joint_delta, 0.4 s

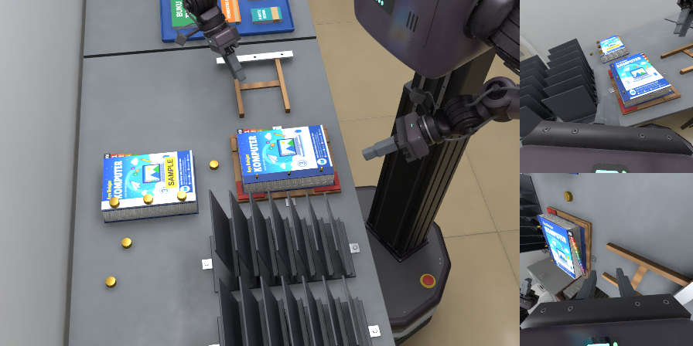R joints 52 89 -104 99 -40 30 -75, 240 -359 99, -9 61 -79, -19 -79 -59, 36. L joints -55 44 -51 130 37 1 150, 183 54 173, 75 -43 -51, -63 -69 -36, 0. Torso joints 878. Base. Camera 852 582 1252, -34 -47 -82, -81 58 0

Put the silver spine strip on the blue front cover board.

R463593474602574310559500 B500500500
